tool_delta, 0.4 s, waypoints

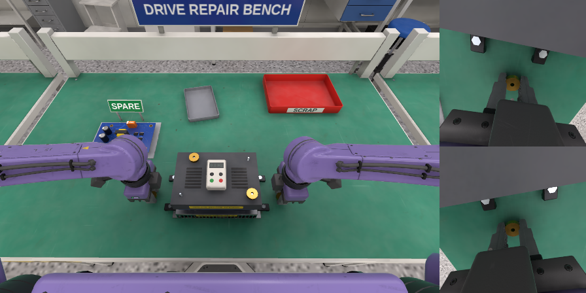R 179 554 206, 0 100 0, -1 0 100, 23. L -197 554 210, 0 100 0, 1 0 -100, 23. Base. Head 0 56. Camera 575, 0 82 57, 100 0 0

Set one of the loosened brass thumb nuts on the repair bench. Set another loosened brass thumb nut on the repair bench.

R500500504500500501491 L500500504500500500491 B500500500
